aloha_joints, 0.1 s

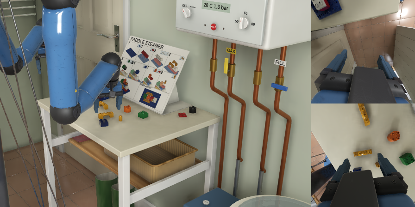R joints -11 -7 120 13 -100 -44, 409 -103 55, 17 26 -95, 85 -53 0, 86. L joints 20 21 96 1 -112 -145, 536 376 105, 8 1 -100, -81 59 -6, 94. Torso joints 678. Base. Camera -801 -1161 677, 78 52 -35, 56 -82 2
[0.345, 0.366, 1.672, 0.016, -1.956, -2.535, 1.00, -0.184, -0.128, 2.099, 0.235, -1.747, -0.763, 0.91, 0.678, 0.000, 0.000, 0.000]

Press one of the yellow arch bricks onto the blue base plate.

[0.345, 0.366, 1.673, 0.016, -1.956, -2.535, 1.00, -0.198, -0.133, 2.045, 0.229, -1.685, -0.765, 0.91, 0.678, 0.000, 0.000, 0.000]
